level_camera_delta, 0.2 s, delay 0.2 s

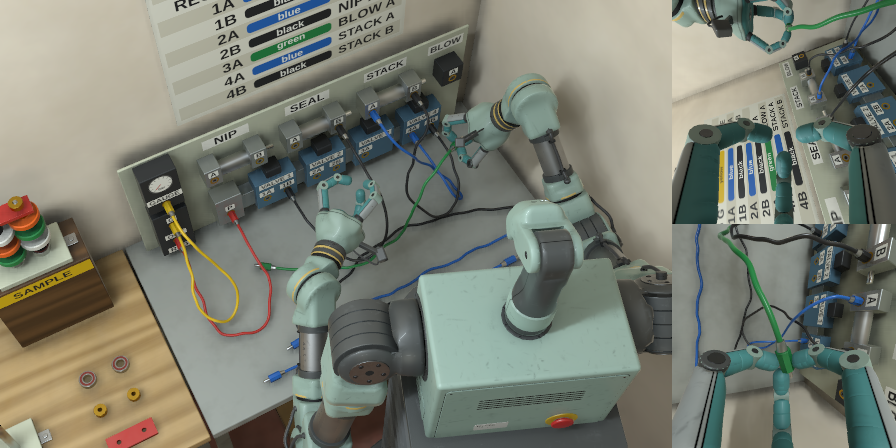R 234 1515 1081, -45 87 22, -7 -28 96, 12, tips 0 -14 132, 15 9 134, -10 2 130. L 35 1447 944, 35 0 94, 17 98 -7, 29, tips 0 23 133, 19 -11 133, -19 -11 133. Base. Camera 1761, -1 86 51, 100 1 0

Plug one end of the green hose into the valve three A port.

R431501501501490500489t500505496i489493493m508501496 L500500500500500500501t500500500i500500500m500500500 B493488459
